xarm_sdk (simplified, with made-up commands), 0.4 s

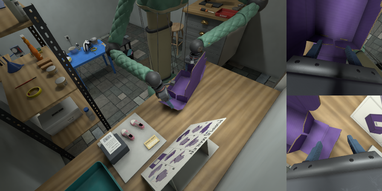R 755 -400 115, 35 36 -87, 91 -37 21, 76. L 557 -95 82, 3 -7 -100, -87 -49 1, 70. Base. Camera 1234 -706 860, -63 18 -76, 41 90 -13
right.set_servo_cartesian([754.6, -400.1, 114.5, 166.1, -26.9, 74.3])
right.set_gripper_position(588)
left.set_servo_cartesian([557.3, -95.3, 81.8, 179.4, -4.1, -60.5])
left.set_gripper_position(542)
base.move(0.0, 0.0, 0.0)

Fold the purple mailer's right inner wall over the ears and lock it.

right.set_servo_cartesian([801.9, -458.8, 87.3, 184.1, -34.7, 40.3])
left.set_servo_cartesian([553.2, -96.5, 69.4, 179.8, -4.0, -60.4])
left.set_gripper_position(559)
